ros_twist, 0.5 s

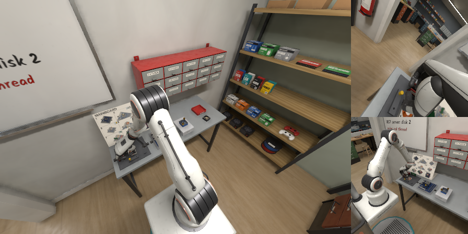R 554 194 68, 10 2 -99, -2 100 2, 6, tips 24 47 155, 25 86 157, 9 62 105, -14 57 94, -30 55 85. Base. Camera 12 114 881, 61 -38 -70, -52 -85 0

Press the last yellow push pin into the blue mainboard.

twist: {linear: {x: 0.006, y: -0.003, z: -0.073}, angular: {x: 0.00, y: 0.00, z: 0.00}}
gripper: {position: 0.005}
thumb: {thumb_x: 0.000, thumb_y: 0.000, thumb_z: 0.000}
index: {index_x: 0.000, index_y: 0.000, index_z: 0.000}
middle: {middle_x: 0.000, middle_y: 0.000, middle_z: 0.000}
ring: {ring_x: 0.000, ring_y: 0.000, ring_z: 0.000}
little: {little_x: 0.000, little_y: 0.000, little_z: 0.000}
cmd_vel: {linear: {x: 0.000, y: 0.000}, angular: {z: 0.000}}
